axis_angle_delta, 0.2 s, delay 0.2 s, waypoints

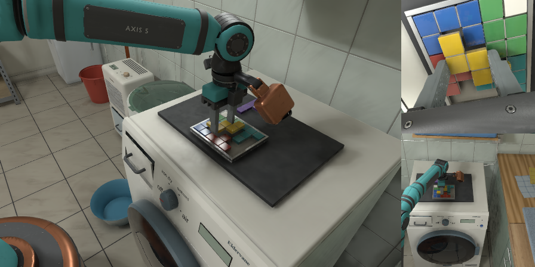R 703 -330 58, 0 0 -100, 100 -7 0, 48. Camera 259 -697 483, 55 55 -63, 72 -70 1

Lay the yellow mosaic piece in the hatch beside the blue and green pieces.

position: 0.0 0.0 -0.7; rotation: 0.09 -0.01 1.00 0.4; gripper: 3.8
